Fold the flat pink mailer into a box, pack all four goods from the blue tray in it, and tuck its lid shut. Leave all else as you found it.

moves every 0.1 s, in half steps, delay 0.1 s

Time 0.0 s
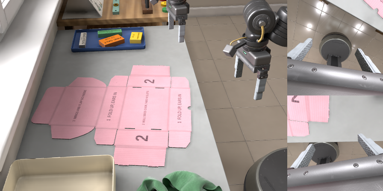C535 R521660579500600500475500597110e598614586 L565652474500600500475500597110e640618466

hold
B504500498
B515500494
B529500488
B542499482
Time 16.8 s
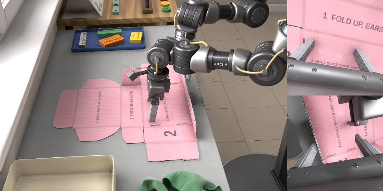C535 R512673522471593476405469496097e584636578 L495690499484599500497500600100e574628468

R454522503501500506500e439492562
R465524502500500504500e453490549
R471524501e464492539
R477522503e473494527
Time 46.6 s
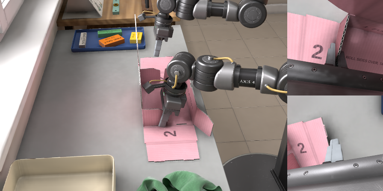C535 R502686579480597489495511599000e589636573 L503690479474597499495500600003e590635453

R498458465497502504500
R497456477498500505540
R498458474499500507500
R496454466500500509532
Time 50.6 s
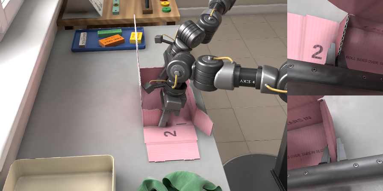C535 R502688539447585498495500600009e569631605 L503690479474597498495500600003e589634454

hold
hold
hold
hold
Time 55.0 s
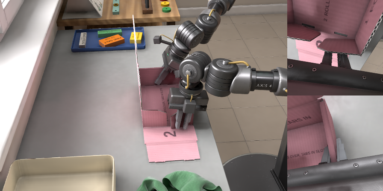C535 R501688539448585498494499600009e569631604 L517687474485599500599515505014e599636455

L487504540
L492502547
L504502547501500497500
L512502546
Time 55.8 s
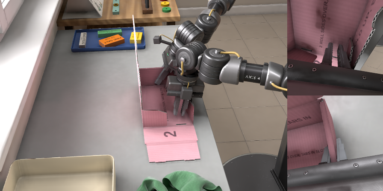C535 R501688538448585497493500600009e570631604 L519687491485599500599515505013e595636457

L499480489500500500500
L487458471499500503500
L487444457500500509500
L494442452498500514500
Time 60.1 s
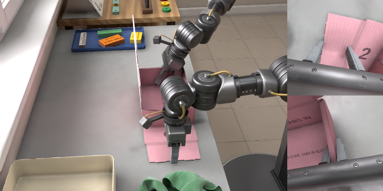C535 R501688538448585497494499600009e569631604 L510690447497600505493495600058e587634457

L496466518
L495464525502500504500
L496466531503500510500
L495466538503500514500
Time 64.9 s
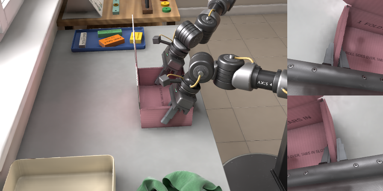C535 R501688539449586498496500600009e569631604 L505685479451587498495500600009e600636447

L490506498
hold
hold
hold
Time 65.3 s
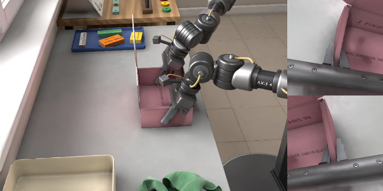C535 R501688539449586498496499600009e569631604 L505685479451587497495500600009e600636446

hold
L490518498500498504507
L488530499501498506500
L487542497500498509500
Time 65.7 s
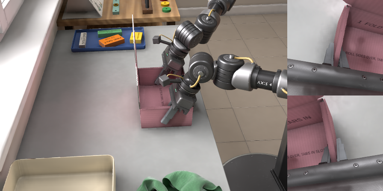C535 R501688539449586498496500600009e569631604 L505685479450587497495500600009e600636447

L488546499501498506507
L490544498
hold
hold
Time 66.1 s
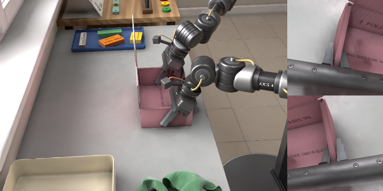C535 R501688539448586498496500600009e569631603 L504687479447585497494499600010e601636447

R492524497500498509521 L490536498499500503520
hold
hold
hold
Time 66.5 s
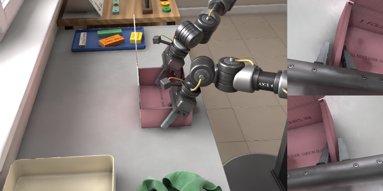C535 R501688539448585498495500600023e569631603 L504688479448586497494499600030e601636447

R494518501 L487528497
R494478501 L487506497497500508500
R496430502502500504500 L488480499497502508500
R502388499501502497500 L487454500
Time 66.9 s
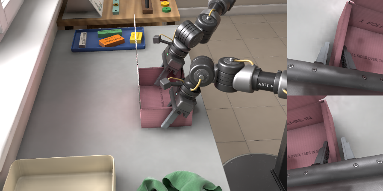C535 R501685539448585498495500600030e567630606 L504687479449586497494500600030e601636446

R513386507501500488534 L496430502502504508500
R515428542500500487500 L510410502508510516500
R509478580500500487500 L521400498515516526520
R502506606501500488500 L539420476517516529500e610500478
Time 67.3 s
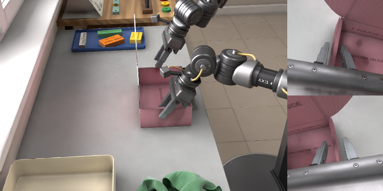C535 R502667544454589498495500600053e572631608 L504673479442582503499496600030e606636443

R501514612501500488500 L559450452516516528500e624490457
R499514613502500490500 L569472438515516526500e619476424
R501514612504502489500 L572476434517516525500
R501514612504502489500 L572476434517516525500
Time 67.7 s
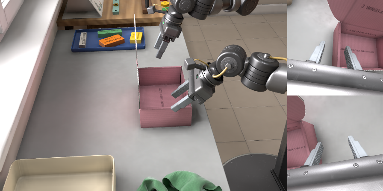C535 R502670565462592498495501600064e592636597 L515662470429568518512486598050e629632430

R500514614503500487500 L572476439517518525500
R500516614501500488500 L573476441517518525500
R502516615501502488500 L572474439517516525500
R502514611503502487500 L571474437517516525500
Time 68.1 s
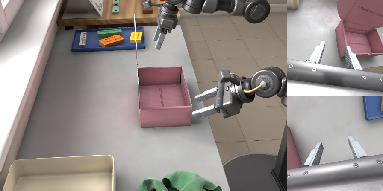C535 R502673588470595498495501600064e593637584 L530657458422552534526478594050e647618410

R501512612503500487500 L566476440514514524500
R500514614503500487500 L543486460508510516500
R501514612501500488500 L516496483504504507500
R501514614501500488500 L501500497
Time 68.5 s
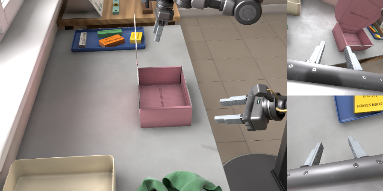C535 R503675610478598499495500600064e585636585 L541653448419539545537475589050e655607402

R500512606501500488500
R501508569
hold
R502500504
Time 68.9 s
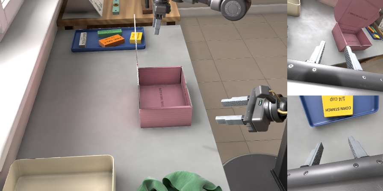C535 R503677627484599499495501600064e578635590 L541653448419538545537475589050e656607402

hold
hold
hold
hold
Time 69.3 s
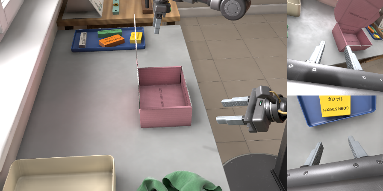C535 R503677627484599499495500600064e578635590 L541653448419538545537475589050e656607402

R504500500 L503500501
L503500501
R504500500 L503500501
hold
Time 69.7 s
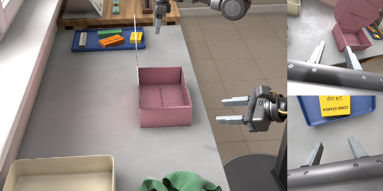C535 R503677627484599499495500600064e579635590 L541653448419538545537475589050e656607402

hold
hold
R500492500e500492504 L500494500e501494502
R500478500e500478504 L500478500e501478502
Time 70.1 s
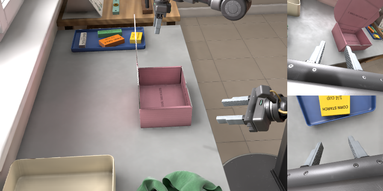C535 R504677627484599499495500600064e579635590 L541653448419538545537475589050e656607402

R500464500e501462502 L500464500e500462500
R500458500e500456500 L500458500e500456500
R500464500e500462500 L500464500e500462500
R500480500e500478500 L500478500e501478502
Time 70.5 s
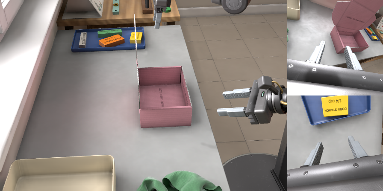C535 R504669627484599499495500600064e579627590 L541645448419538545537475589050e656599402

Re500492500 Le500492500
hold
hold
hold
B502500500
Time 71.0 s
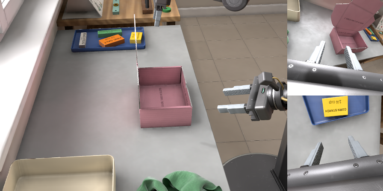C535 R503668627484599499495500600064e579626590 L541644448419538545537475589050e656598402

B510500500
B523500500
B536500499
B547500498
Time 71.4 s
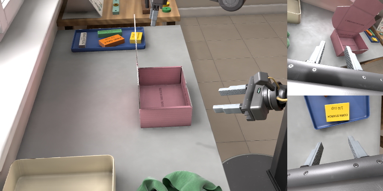C535 R497667626483599499495500600064e574626590 L536644447419538544537475589050e652598402

B555500498
B559500498
B558500498
B554500498
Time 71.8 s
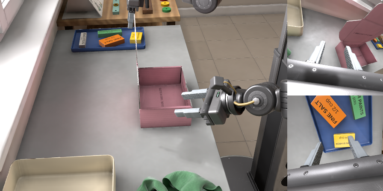C535 R469668623484599499495500600064e545626586 L507644444419538544537475589050e622598398

B545500499
B535500500
B522500500
B509500500
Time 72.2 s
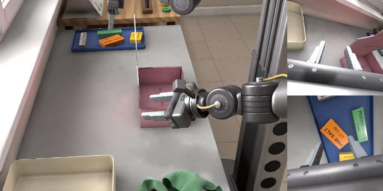C535 R454669622485599499495500600064e531626585 L491644443419539545537474589050e608598397

hold
hold
hold
hold
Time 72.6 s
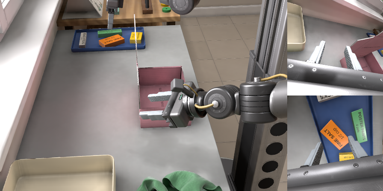C535 R454668622484599499495500600064e529626585 L492644443419538545538475589050e605598397

hold
hold
hold
hold
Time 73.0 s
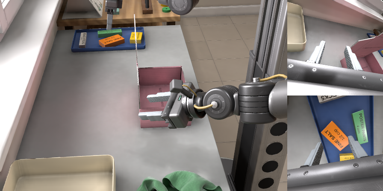C535 R453668621484599499495500600064e529626585 L491644443419538545537475589050e606598397

hold
hold
R502510499500478500500
R504520500500454500500
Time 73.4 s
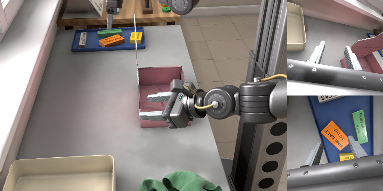C535 R453669621484599499490500600064e528626584 L491644443419538545537475589050e606598397

R507528501500442500500
R504532500500442500500
R499546498500450500500
R494554501500460500500
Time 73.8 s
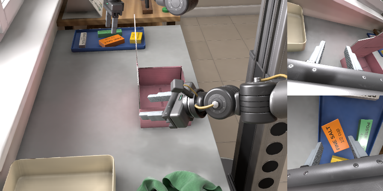C535 R454674621486599493457500590064e526626581 L491644443419538545537475589050e606598397

R496540500500476500500
R498516501
hold
hold
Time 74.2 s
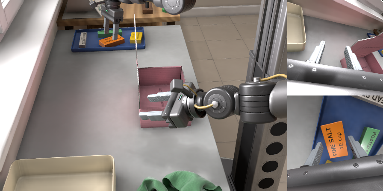C535 R453681621487599491444500583064e523625580 L491644443419538545537475589050e606598397

hold
hold
R500522500
R502540499502498499500
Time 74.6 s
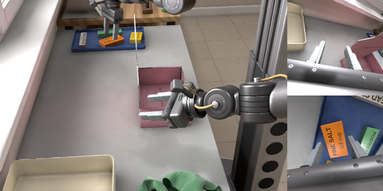C535 R453682621487599491444500583064e523625580 L491644443419538545537475589050e606598397

R502542499
R501528502
R501514502
hold
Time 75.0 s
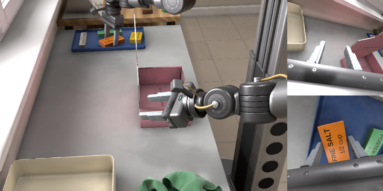C535 R454688621487599492444500583064e524625581 L491644443419538545537475589050e606598397

R500500500
R500500500500500500497
hold
R500500500500500500497
R500500500500500500497
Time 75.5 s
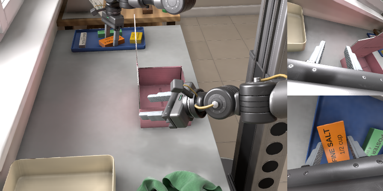C535 R454689621487599492444500583060e524625581 L491644443419538545537475589050e606598397

R500500500500500500497
R500500500500500500497
R500500500500500500497
R500500500500500500497
hold
R500500500500500500497
R500498500500500500497
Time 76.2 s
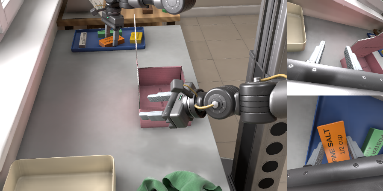C535 R454689621487599492444500583055e524625581 L491644443419538545537475589050e606598397

R500488500500500500497
R504472498500500500497
R517444489500502500497
R535426476500506500500
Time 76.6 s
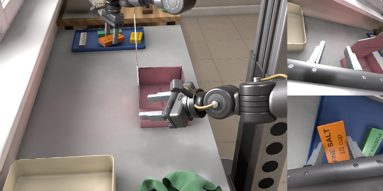C535 R454685621487599492444500583055e524625581 L491644443419538545537475589050e606598397

R554434452500512500497
R571458433498516501500
R578476420498518501500
R579484417499520498500
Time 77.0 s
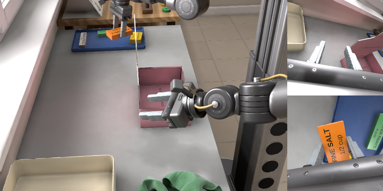C535 R468673609486599493452500588055e540627571 L491644443419538545537475589050e606598397

R577488416499520498500
R577488418500518500500e615492489
R577486418500518500500e619488505
R579486417498518501500e616482517
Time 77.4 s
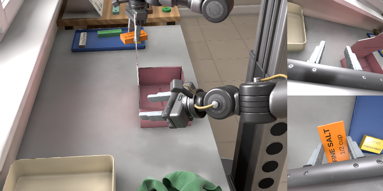C535 R483670593486599495465499594055e563626568 L491644443419538545537475589050e606598397

R577488418498520501500e611476533
R572488416500520500500e602472560
R564488409499518498500e575474599
R553490401497516499500e534482629
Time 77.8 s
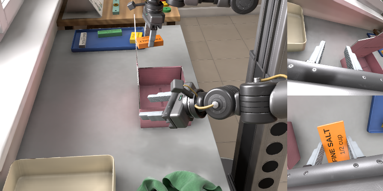C535 R496668578485599497476499597055e580622576 L491644443419538545537475589050e606598397

R539494395497514499500e477496628
R523498390497512499500e432510595
R508502386498510501500e408520544
R499504384500510500500e403526500
